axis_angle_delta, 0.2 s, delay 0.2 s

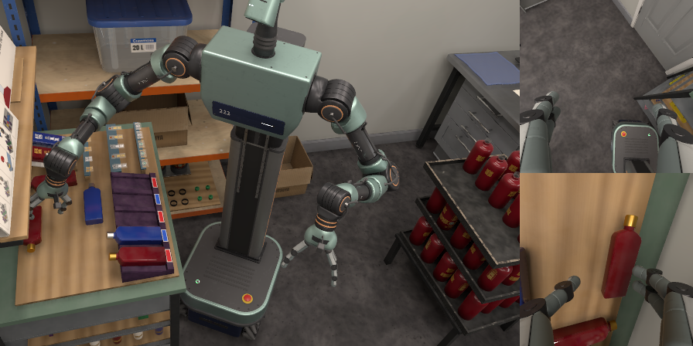R 437 -548 86, 18 -29 -94, 69 -64 33, 73, tips 0 -46 145, 12 44 146, -12 45 146. L 422 310 212, 43 0 -90, 0 -100 0, 126, tips 0 75 145, 12 -74 147, -12 -74 147. Base. Camera 1206 248 1331, -70 -12 -71, -29 95 13

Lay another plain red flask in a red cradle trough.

right position: 0.4 -0.8 0.0; rotation: -0.22 0.28 0.93 31.8; gripper: 7.4; thumb: 0.0 0.0 0.0; index: 0.0 0.0 0.0; middle: 0.0 0.0 0.0
left position: 0.0 0.0 0.0
base: 0.0 0.0 0.0
